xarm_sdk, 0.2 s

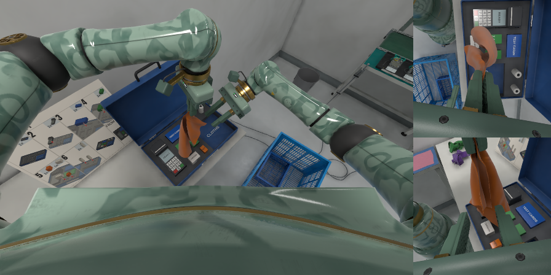R 393 -18 276, -41 77 -49, 88 47 1, 37. L 374 43 348, -7 12 -99, 86 51 1, 3. Base. Head 0 63. Camera 84 0 741, 45 0 -89, 0 -100 0
right.set_servo_cartesian([392.9, -17.9, 275.7, 179.0, -60.4, 118.9])
right.set_gripper_position(288)
left.set_servo_cartesian([374.3, 42.9, 347.7, 179.7, -8.0, 120.5])
left.set_gripper_position(23)
base.move(0.0, 0.0, 0.0)
head.move(-0.1, 63.0)

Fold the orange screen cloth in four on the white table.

right.set_servo_cartesian([388.9, -9.5, 269.8, 179.0, -60.4, 118.9])
right.set_gripper_position(250)
left.set_servo_cartesian([374.2, 42.9, 347.8, 179.7, -8.0, 120.5])
left.set_gripper_position(42)
